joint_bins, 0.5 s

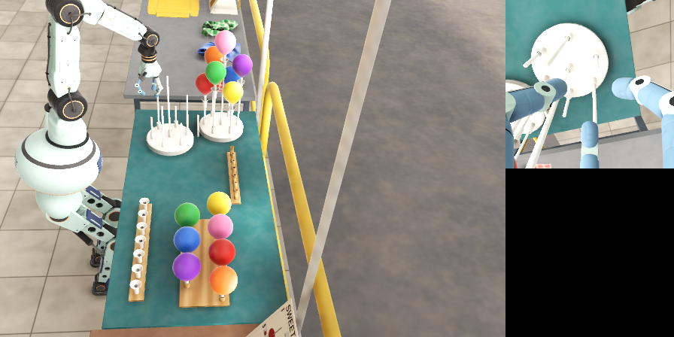R joints -21 -7 125 -4 54 -101, 297 112 304, 0 0 -100, -56 83 0, 48, tips 0 -32 146, 28 16 146, -28 16 146. Torso joints 252. Base. Camera 143 -1703 1435, 26 72 -65, 96 -27 8

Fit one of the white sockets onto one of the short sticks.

176 122 132 137 127 130 87 128 128 128 128 128 128 128 128 128 128 128 128 128
